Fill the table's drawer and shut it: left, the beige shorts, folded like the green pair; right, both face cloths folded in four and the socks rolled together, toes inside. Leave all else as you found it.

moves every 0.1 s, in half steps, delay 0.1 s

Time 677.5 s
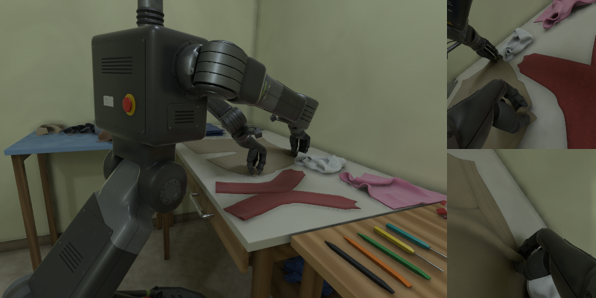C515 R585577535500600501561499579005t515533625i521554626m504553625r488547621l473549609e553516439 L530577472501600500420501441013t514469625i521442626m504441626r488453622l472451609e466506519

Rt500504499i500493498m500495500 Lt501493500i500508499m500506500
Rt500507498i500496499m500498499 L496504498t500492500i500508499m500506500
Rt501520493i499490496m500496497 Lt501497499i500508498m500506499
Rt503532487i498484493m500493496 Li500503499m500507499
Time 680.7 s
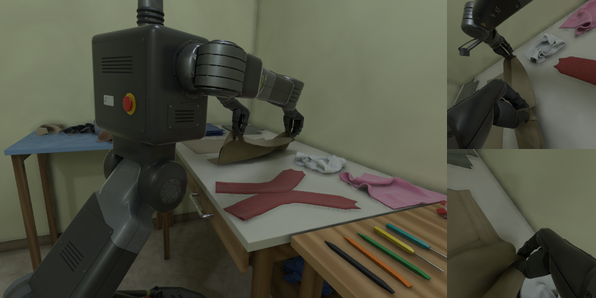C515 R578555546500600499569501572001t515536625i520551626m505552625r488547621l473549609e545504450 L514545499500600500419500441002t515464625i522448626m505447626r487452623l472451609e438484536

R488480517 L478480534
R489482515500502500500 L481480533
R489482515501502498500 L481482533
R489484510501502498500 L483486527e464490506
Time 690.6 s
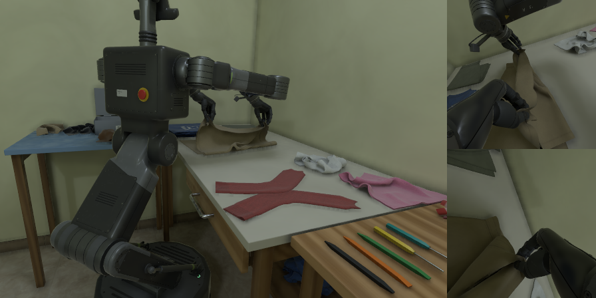C515 R554553589520591463576510564001t515536625i520551626m505552625r488547621l473549609e551502516 L482544559515594471417496444002t515464625i522448626m505447626r487452623l472451609e392494609

R500502496480502486500 L487506518484502491500
R500504496479502488500e483490532 L487504518484502491500
R500502496479504488500e482482536 L489504519484502491500
R501502494482504487500e481478531 L489504519484502491500e456510500
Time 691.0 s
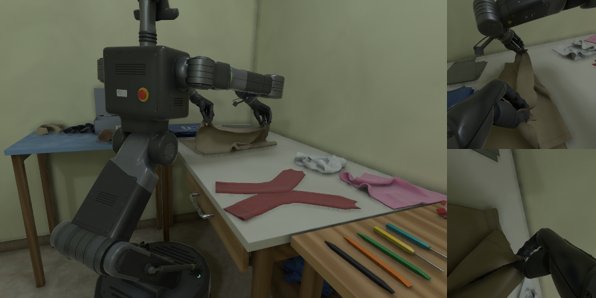C515 R555554587527582449578512561001t515536625i520551626m505552625r488547621l473549609e547501522 L480545563520589460416495446002t515464625i522448626m505447626r487452623l472451609e381499610

R501502494483502488500e481480531 L490506517485502493500
R501504494483502490500 L489504515485500493500
R501506494483502490500 L489506515485500493500
R502504496483502490500e479494528 L491504516488502492500
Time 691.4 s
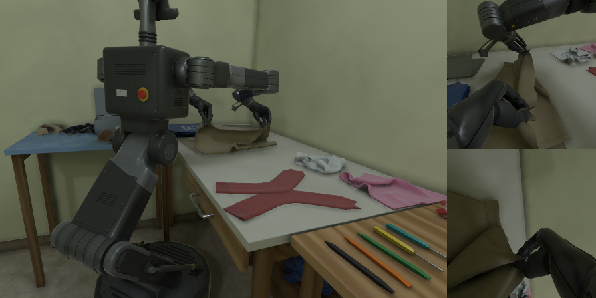C515 R556555586532572439581513557001t515536625i520551626m505552625r488547621l473549609e544497528 L478546566525583450415494448002t515464625i522448626m505447626r487452623l472451609e373501610

R502502496484502491500 L492504514488502492500
R502500496488502492500e483492523 L492502512490502493500
R500502496492502494500 L494502508493500497500
hold
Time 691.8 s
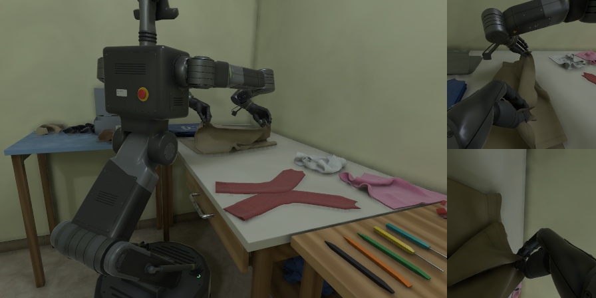C515 R556556585535563430583514554001t515536625i520551626m505552625r488547621l473549609e540496533 L477547569528577443414494449002t515464625i522448626m505447626r487452623l472451609e367503609

hold
hold
hold
hold
R499496497
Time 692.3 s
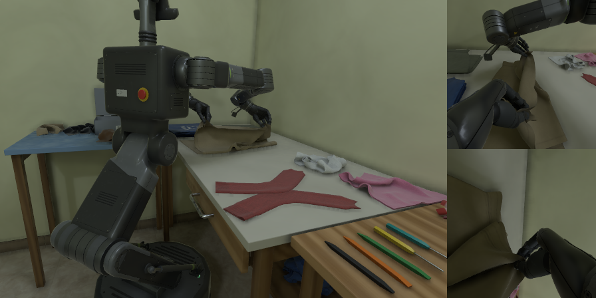C515 R556556585536561429583514554001t515536625i520551626m505552625r488547621l473549609e539496534 L477547570529576442414494449002t515464625i522448626m505447626r487451623l472451609e366503609

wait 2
R499496497
hold
R499496497 L499496497
R502486496 L501494492
R502476495e503476497 L504490486
R505468494e503464497 L506488481
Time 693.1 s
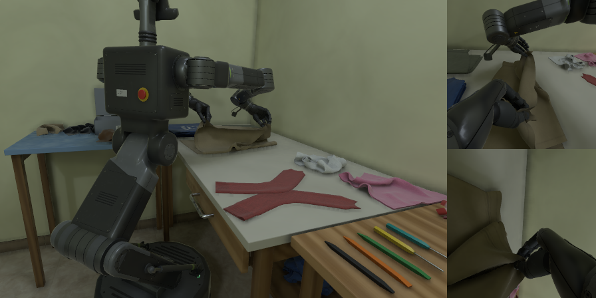C515 R556555584535561429583514554001t515536625i520551626m505552625r488547621l473549609e540496533 L477547569529576442414494449002t515464625i522448626m505447626r487451623l472451609e367503609

R506468492e502458495 L509488480
R508468488e503458493 L509488480
R508468486 L509488480
R509468484 L510488478
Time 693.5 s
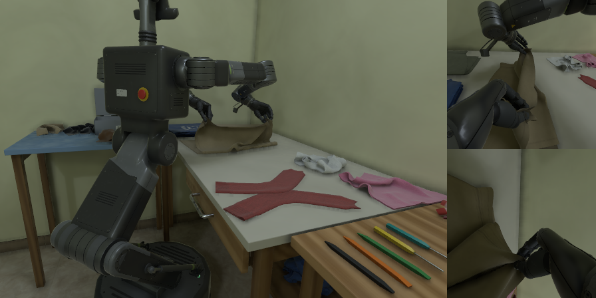C515 R558549583536561430583514554001t515536625i520551626m505552625r488547621l473549609e541487532 L479545566529576442414494449002t515464625i522448626m505447626r487452623l472451609e370503609

R509470484 L513484477
R510474483502500501500 L511486476
R511476481 L511486476
R512476479 L511486476
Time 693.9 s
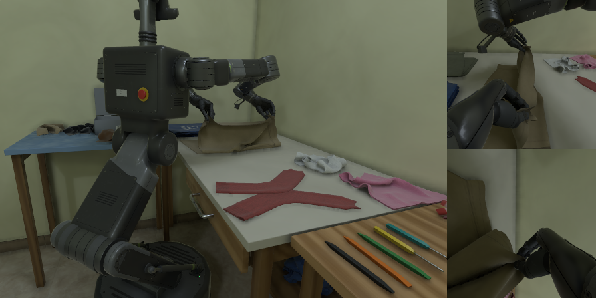C515 R560543580535562430583514554001t515536625i520551626m505552625r488547621l473549609e543483529 L482542561529576442414494449002t515464625i522448626m505447626r487452623l472451609e374503609

R511480476 L510486478
R512482475 L510486478
R512484473 L509486480
R512486473 L509486480
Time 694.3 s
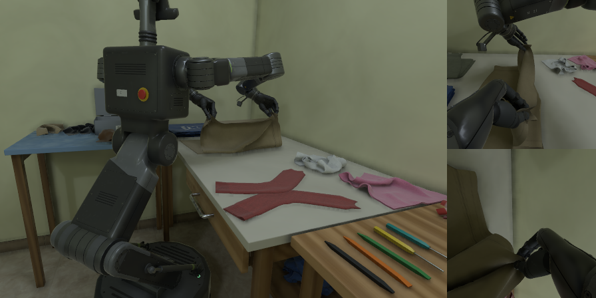C515 R563540575535562430583514554001t515536625i520551626m505552625r488547621l473549609e546481524 L484540557529577442414494449002t515464625i522448626m505447626r487451623l472451609e379503609

R512486473 L506488481
R511488472 L506488481
R509492476 L506490483
R505496485 L502492490
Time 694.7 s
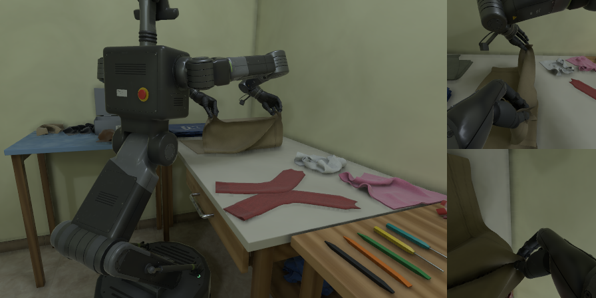C515 R566537570535562430583514554001t515536625i520551626m505552625r488547621l473549609e549479518 L486538553529577442414494449002t515464625i522448626m505447626r487451623l472451609e383503609

hold
R498496499
hold
hold
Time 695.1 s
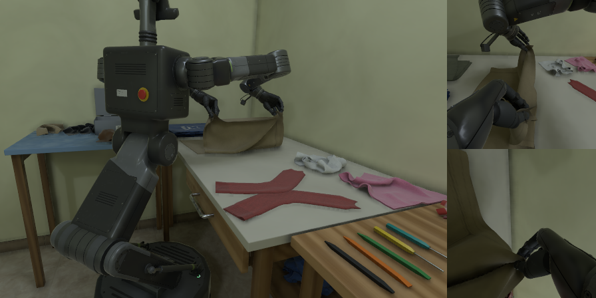C515 R567537568535562430583514554001t515536625i520551626m505552625r488547621l473549609e550479516 L487537552529577442414494449002t515464625i522448626m505447626r487451623l472451609e385503609

hold
hold
L496498500
hold
hold
L496498498
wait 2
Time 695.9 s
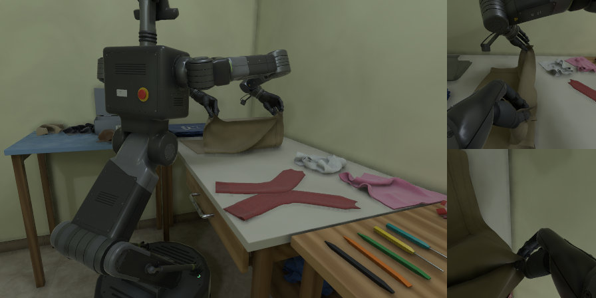C515 R567537568535562430583514554001t515536625i520551626m505552625r488547621l473549609e550479516 L487537552529576442414494449002t515464625i522448626m505447626r487451623l472451609e384503609

R491502509 L491502509
R486506520 L485506519
R480510528 L481510527499500497500e468496503
R480512528 L480510528e466496502
R480514528 L482510529498500499500
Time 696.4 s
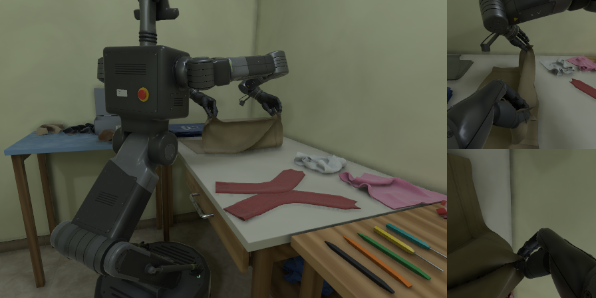C515 R565539572535562430583514554001t515536625i520551626m505552625r488547621l473549609e548480520 L485538555529576442414494449002t515464625i522448626m505447626r487451623l472451609e380503610

R480514528500500500500 L481512531
R480518530 L480514530
R480520530 L479516532498500499500
R480520530500500500500 L481516531
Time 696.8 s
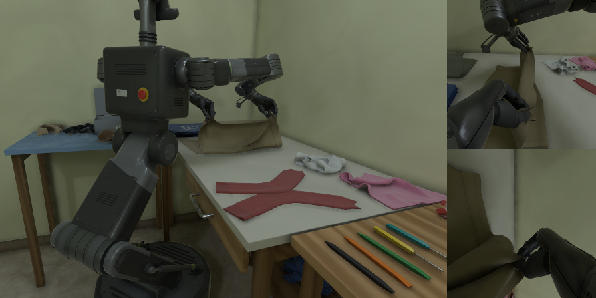C515 R561543578535562430583514554001t515536625i520551626m505552625r488547621l473549609e544483527 L481541562529576441414494449002t515464625i522448626m505447626r487451623l472451609e373503610

R480522530 L481518531498502499500
R480522530498500499500 L481518533499502497500
R481524527 L481520533
R481526527498500499500 L481520531497500497500
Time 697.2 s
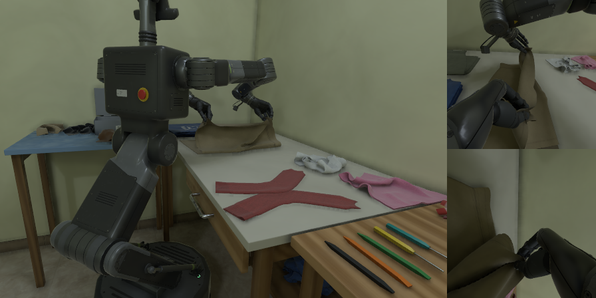C515 R557548584535561429583515553001t515536625i520551626m505552625r488547621l473549609e539486534 L478545569530574440413495450002t515464625i522448626m505447626r487451623l472451609e367504609

R482528525 L482520529
R482528525 L483520527497502497500
R485526524499500497500 L485520528
R486526522 L486522526498502499500
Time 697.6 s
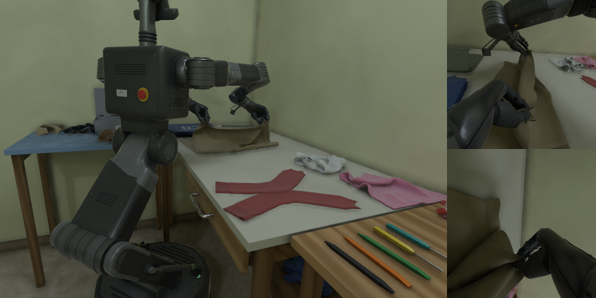C515 R553554590535560428583515553001t515536625i520551626m505552625r488547621l473549609e534491540 L474550575531573439413496451002t515464625i522448626m505447626r487452623l472451609e361505608

R487526518498498499500 L487520525499502497500
R488524517 L486518520e486504496
R490522513 L488516517499500497500e493504497
R494512508 L493508510
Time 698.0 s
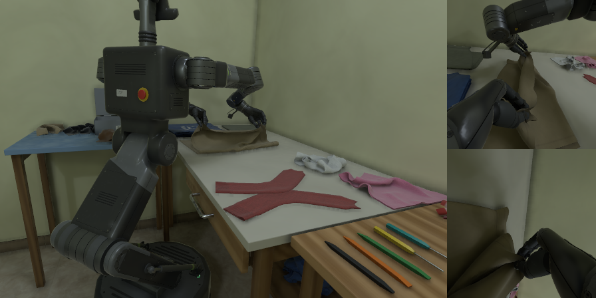C515 R551559594536559428583515553001t515536625i520551626m505552625r488547621l473549609e528496545 L471554581531571437412496452002t515464625i522448626m505447626r487452623l472451609e358506607

hold
R499498497 L501498498
hold
hold
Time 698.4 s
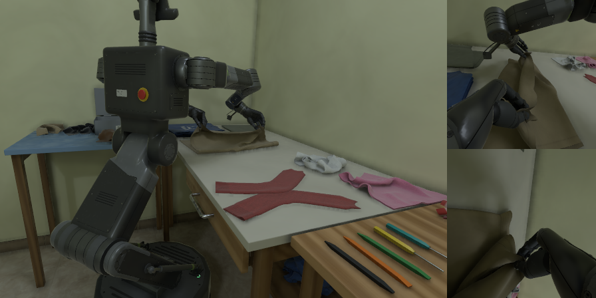C515 R550561596536559428583515553001t515536625i520551626m505552625r488547621l473549609e526497546 L471556582532571437412497452002t515464625i522448626m505447626r487452623l472451609e357507606

R501498498498502499500
hold
R499498497500500500500
L502496496
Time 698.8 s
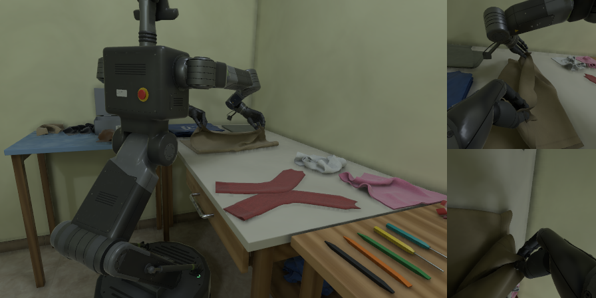C515 R550561596535558427584515553001t515536625i520551626m505552625r488547621l473549609e526497546 L471556582532571437412497452002t515464625i522448626m505447626r487452623l472451609e357507606

hold
hold
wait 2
R500498500
R499500502 L497502501
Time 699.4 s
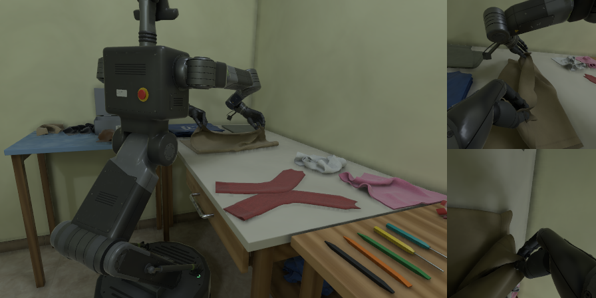C515 R550561596536559427583515553001t515536625i520551626m505552625r488547621l473549609e526497546 L471556582532571437412497452002t515464625i522448626m505447626r487452623l472451609e357507607

R497502503 L496504505
R494502504 L495506506
R495500506 L495506506498502499500
R495502506 L495506506
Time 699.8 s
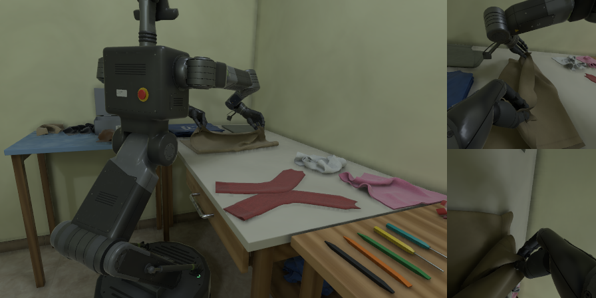C515 R550562597536559427584515553001t515536625i520551626m505552625r488547621l473549609e525498547 L470557583532571437412497452002t515464625i522448626m505447626r487452623l472451609e357507606

R496502505 L495506506
R496502505 L496506505
R496502505 L495506506
R496502505 L495504506498500499500
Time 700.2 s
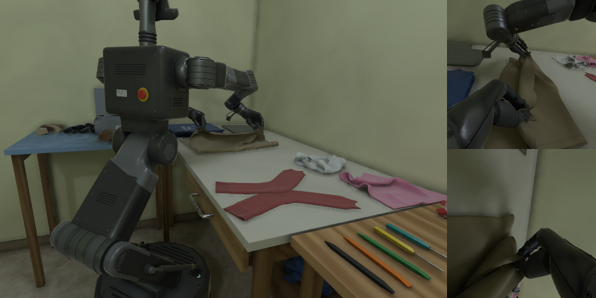C515 R549563598536559427584515553001t515536625i520551626m505552625r488547621l473549609e523499548 L469559585532570436412497453002t515464625i522448626m505447626r487452623l472451609e356509606

R496500505 L495504506
R496502505 L495506506
R496502505 L497506507
R496502505 L497506507
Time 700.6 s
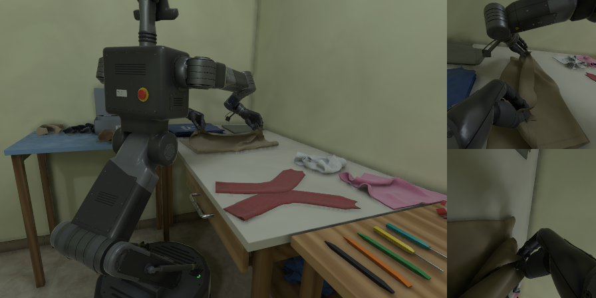C515 R548563600536559427583515553001t515536625i520551626m505552625r488547621l473549609e521500549 L468560586532569435412497453002t515464625i522448626m505447626r487452623l472451609e355511605

R496502505 L495506506501500498500
R496502505 L495506506
R496502505 L496506505
R497502507 L498504505498502499500
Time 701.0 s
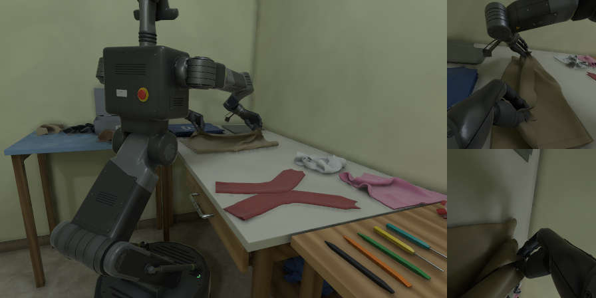C515 R547564601536559427584515553001t515536625i520551626m505552625r488547621l473549609e518501550 L468562588532569435412497453002t515464625i522448626m505447626r487452623l472451609e354512604

R498502505 L495504506
R496502505 L495506506
R496502505 L496506505
R496502505 L498506505
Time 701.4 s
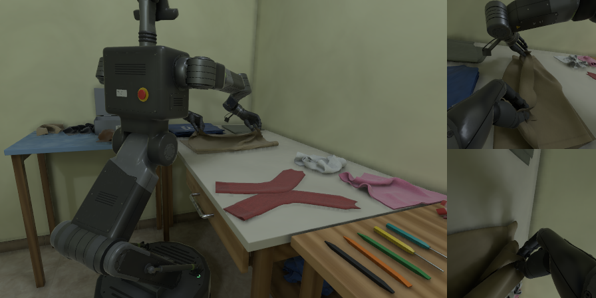C515 R546565603536559427584515553001t515536625i520551626m505552625r488547621l473549609e516502552 L467563590532568435411497454002t515464625i522448626m505447626r487452623l472451609e353514604

R496502505 L497506507
R498502505 L495506506499500497500
R498502505 L495504506
R496502505 L496506505
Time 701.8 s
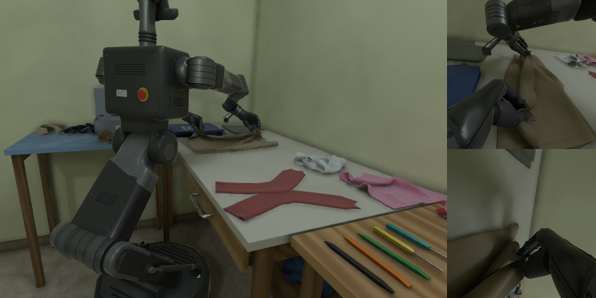C515 R545566604536559427584515553001t515536625i520551626m505552625r488547621l473549609e513504553 L466565592533568434411498454002t515464625i522448626m505447626r487452623l472451609e353516603

R496502505 L498506505
R496502505 L498506505
R496502505 L495504506500502500500
R497502503501500498500 L495506506
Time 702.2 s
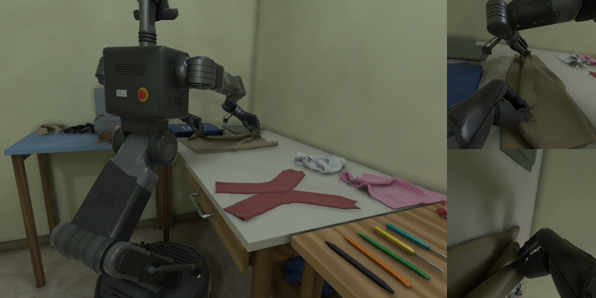C515 R544567606536559427583515553001t515536625i520551626m505552625r488547621l473549609e510505554 L465567593533568434411498454002t515464625i522448626m505447626r487452623l472451609e352517602

R497500503 L495506506498500499500
R497500501
R500498500
L501498498
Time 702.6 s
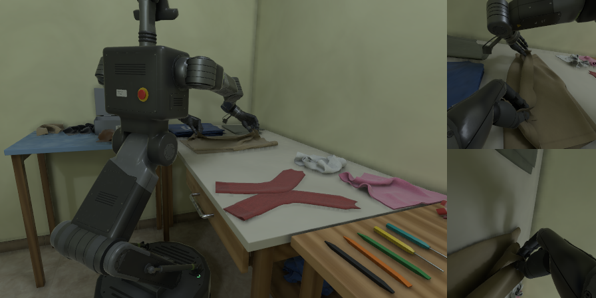C515 R544568607536559427584514553001t515536625i520551626m505552625r488547621l473549609e507507555 L464568595533567433411498454002t515464625i522448626m505447626r487452623l472451609e352519601

hold
hold
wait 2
R501494494 L502492495
R506478483 L509466484502500501500
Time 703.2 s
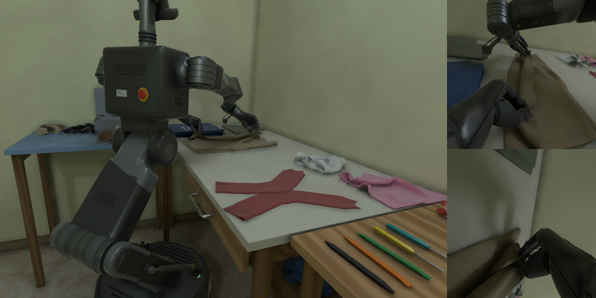C515 R544568607536559427584514553001t515536625i520551626m505552625r488547621l473549609e507507555 L464568595533567433411498454002t515464625i522448626m505447626r487452623l472451609e352519601

R512460468 L518438471e509452519
R517450462 L524424462503498503500e514440522
R516452459 L523424458e518442519
R516454459499500502500 L524426456501498503500
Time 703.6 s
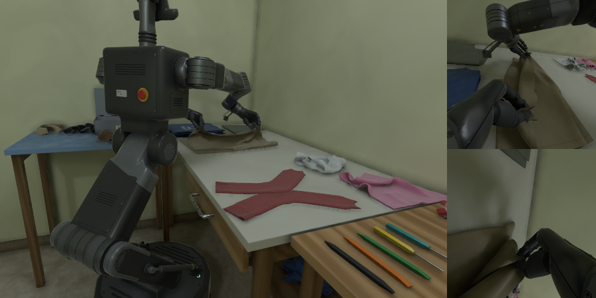C515 R546562603537559428583514553001t515536625i520551626m505552625r488547621l473549609e517500551 L467558590532568434411497454002t515464625i522448626m505447626r487452623l472451609e353511604

R516458459 L524430456501498503500
R517460462 L525434454
R516460461 L524434452501500503500
R516462461 L526436448
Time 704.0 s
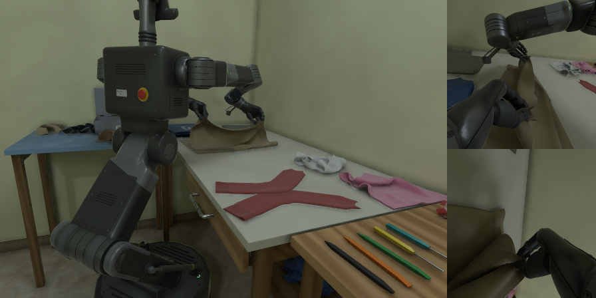C515 R549553595537559428583514554001t515536625i520551626m505552625r488547621l473549609e528492545 L472544582532569435412496452002t515464625i522448626m505447626r487452623l472451609e357501607

R517464462 L527434446
R518466460 L527436444
R518464460e528462467 L527434440e546456505
R518466460e524460467 L528436438
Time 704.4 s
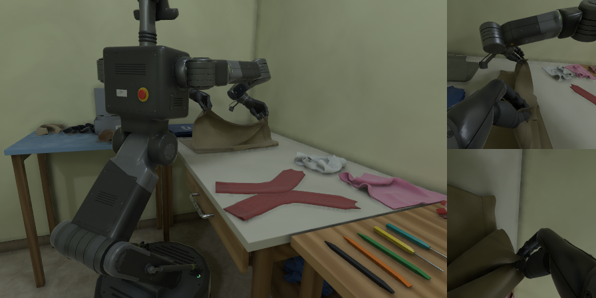C515 R553546587536559428583515554001t515536625i520551626m505552625r488547621l473549609e536486538 L478531571531570435412496452002t515464625i522448626m505447626r487452623l472451609e365493609

R519468458e525468465 L529440436
R519472458e526478461 L528446438
R519476458e526484461 L525454439
R518480460 L524464443
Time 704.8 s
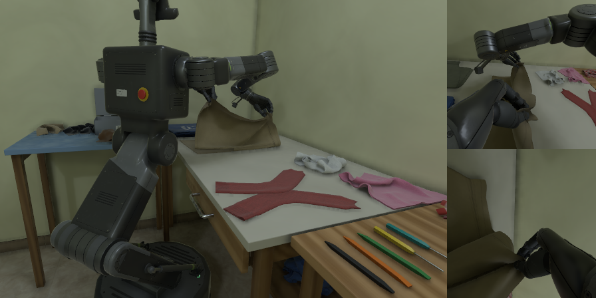C515 R557540579536559428583515554001t515536625i520551626m505552625r488547621l473549609e541479530 L484519559531570435412495452002t515464625i522448626m505447626r487452623l472451609e375484610

R516490459 L523480445
R519492458 L523488449
R520502452 L521498448
R521510450 L521502450
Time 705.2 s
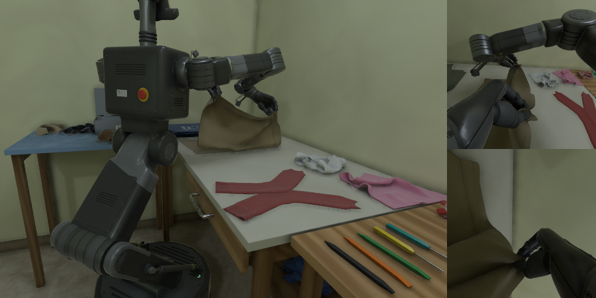C515 R561538570536559428583515554001t515536625i520551626m505552625r488547621l473549609e546477522 L490514547531570435412496452002t515464625i522448626m505447626r487452623l472451609e386481609

R522516453 L520504452
R517518464 L515508463
R510520474 L509512476
R501524487 L499518493
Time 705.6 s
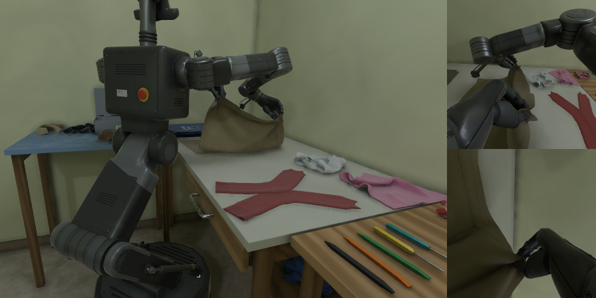C515 R566541561536559428583515553001t515536625i520551626m505552625r488547621l473549609e551478514 L494516538531570435412496453002t515464625i522448626m505447626r487452623l472451609e396483608

R496526498 L491526509
R492530507 L486538522e480524506
R492532512 L482546529e470526508
R492530514 L480550535
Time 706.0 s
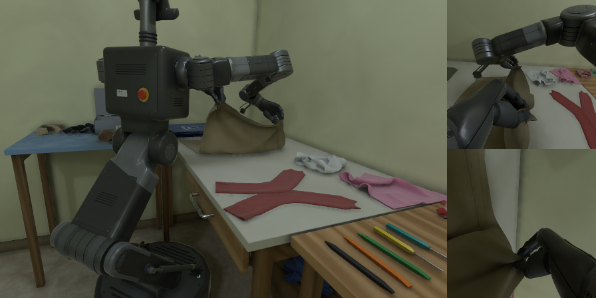C515 R566547560536559427583515553001t515536625i520551626m505552625r488547621l473549609e551481515 L494521539532570435412496452002t515464625i522448626m505447626r487452623l472451609e395487608

R492526514502500501500 L479546537
R488522517 L478540538
R486518520 L478536538
R484514526 L477532542
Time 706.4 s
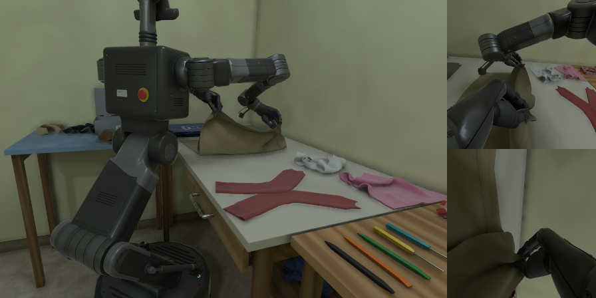C515 R565554563536559428583515553001t515536625i520551626m505552625r488547621l473549609e550484519 L490531546532569435412496453002t515464625i522448626m505447626r487452623l472451609e388493610

R482512529 L475530546
R481512531 L474528548e457494502
R481510531 L475526546e462490501
R481510531 L476526544e465490500
